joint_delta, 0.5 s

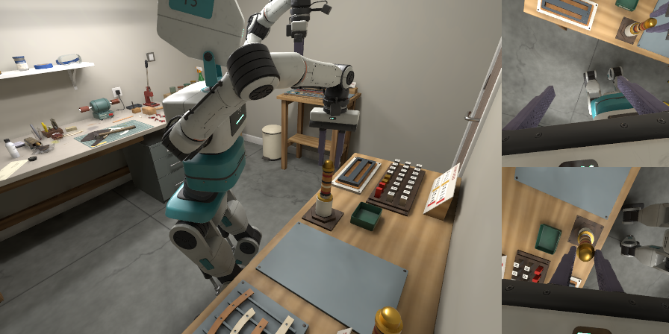R joints 132 20 -122 92 -51 78 159, 456 -96 212, 0 0 -100, -98 22 0, 37. L joints 160 29 -117 87 148 -107 52, 337 160 439, 0 0 -100, 0 -100 0, 128. Torso joints 336. Base. Camera 389 -832 604, -22 85 -49, 97 22 -5

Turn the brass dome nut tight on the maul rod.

R526497513473525541486500 L500500500501500501500500 B500500500
